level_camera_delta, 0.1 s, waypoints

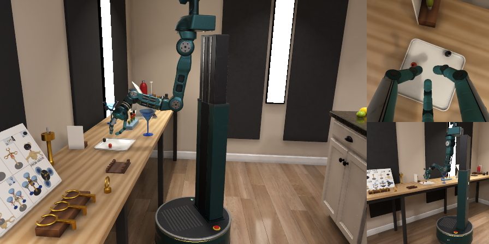R -414 505 1664, -40 91 -9, 26 20 95, 28, tips 0 -22 152, 19 11 153, -19 11 152. Base. Camera 593, 0 25 97, 100 -1 0

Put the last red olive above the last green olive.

R496514453499489501501t500500500i500500500m500500500
